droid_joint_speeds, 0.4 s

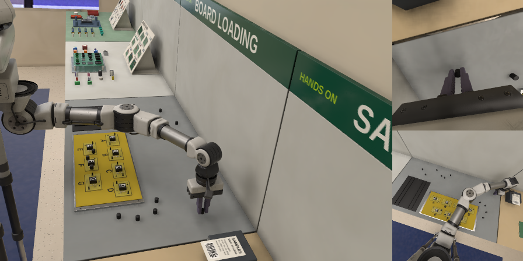R joints 6 90 88 55 92 91 30, 802 -372 897, 1 0 -100, -100 2 -1, 13. Torso joints 631. Base. Camera 410 -1251 1729, 32 82 -48, 95 -32 9

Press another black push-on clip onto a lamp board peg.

[-0.62, 0.05, -0.06, 1.18, -0.08, 0.08, -0.56, 1.00, 0.000, 0.000, 0.000, 0.000]
